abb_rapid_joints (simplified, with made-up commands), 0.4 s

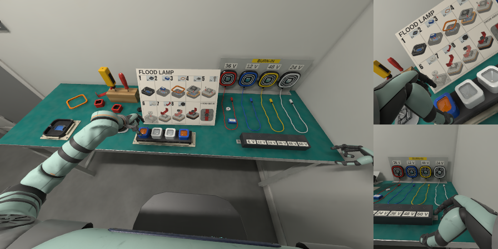R joints -17 67 18 72 143 -64 -1, 359 -588 111, 22 66 -72, 95 -31 0, 34, tips 13 7 104, 12 70 105, 5 37 62. L joints 15 50 -17 126 58 -88 81, 443 248 109, 6 -23 -97, -99 -13 -3, 43, tips 12 -1 104, 13 -77 105, 5 -36 62. Torso joints 278. Base. Camera 115 5 597, 59 5 -80, 7 -100 -1
T_ROB_R: MoveAbsJ [-16.7,67.0,18.0,71.8,143.2,-63.8,-1.4], v10, fine, tool0;
T_ROB_R: g_MoveTo 33.7;
T_ROB_R: Set_thumb [12.7,7.4,104.3];
T_ROB_R: Set_index [12.4,70.5,105.2];
T_ROB_R: Set_middle [5.4,36.9,62.1];
T_ROB_L: MoveAbsJ [14.7,50.3,-16.9,125.6,57.9,-87.8,80.5], v10, fine, tool0;
T_ROB_L: g_MoveTo 42.8;
T_ROB_L: Set_thumb [12.4,-1.1,104.4];
T_ROB_L: Set_index [13.0,-76.7,105.4];
T_ROB_L: Set_middle [5.3,-36.3,61.9];
Set_torso [278.3];
Set_base [0.0,0.0,0.0];

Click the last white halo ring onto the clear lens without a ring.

T_ROB_R: MoveAbsJ [-16.5,66.9,17.8,71.6,143.1,-63.8,-1.4], v10, fine, tool0;
T_ROB_R: Set_thumb [12.8,7.5,104.4];
T_ROB_R: Set_index [12.4,70.7,105.3];
T_ROB_R: Set_middle [5.5,36.7,61.5];
T_ROB_L: MoveAbsJ [-0.9,56.6,-0.1,117.8,71.8,-61.5,61.2], v200, fine, tool0;
T_ROB_L: Set_thumb [12.9,-0.7,104.5];
T_ROB_L: Set_middle [5.3,-36.3,62.0];
Set_torso [279.2];
